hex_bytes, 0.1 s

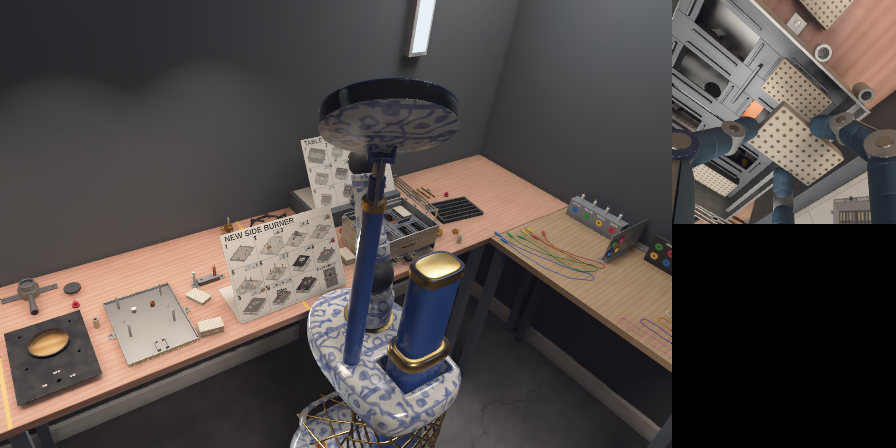R 197 1031 1633, 11 99 2, -69 7 72, 48, tips 0 -32 146, 28 16 146, -28 16 146. Base. Camera 1202, 5 57 82, 100 -8 0

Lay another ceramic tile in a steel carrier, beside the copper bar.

77979A8238147EE7F0C3D800800800800800800800800800800800800
